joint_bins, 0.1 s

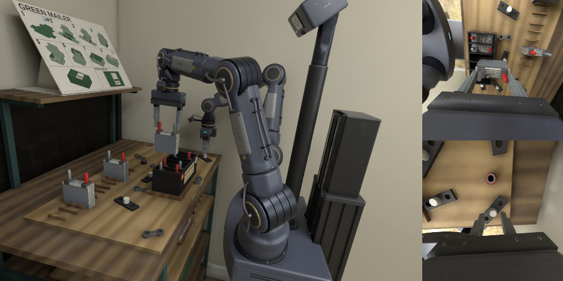R joints -16 2 -29 115 -21 60 -3, 345 -326 59, 0 0 -100, 1 -100 0, 36. L joints -47 33 -10 65 -10 95 127, 433 -18 239, 1 0 -100, 100 -2 1, 69. Torso joints 419. Base. Camera 131 786 449, 16 -94 -29, -98 -20 10

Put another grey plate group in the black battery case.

128 128 128 128 128 128 128 83 124 127 129 136 128 123 133 136 128 128 128 128
